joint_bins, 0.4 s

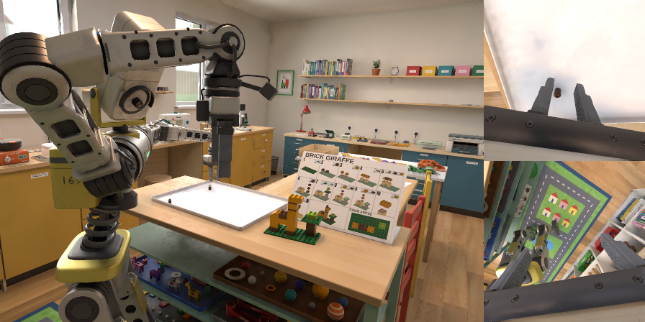R joints 18 134 5 107 139 -99 15, 279 -373 382, 0 0 -100, 0 -100 0, 110. L joints 98 82 -107 65 -85 82 -79, 375 619 78, 0 -1 -100, -88 -48 0, 33. Torso joints 452. Base. Camera 207 -957 514, 18 96 -21, 98 -18 4

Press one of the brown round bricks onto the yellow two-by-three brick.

128 128 128 128 128 128 128 255 111 123 125 93 143 114 89 76 128 128 128 128
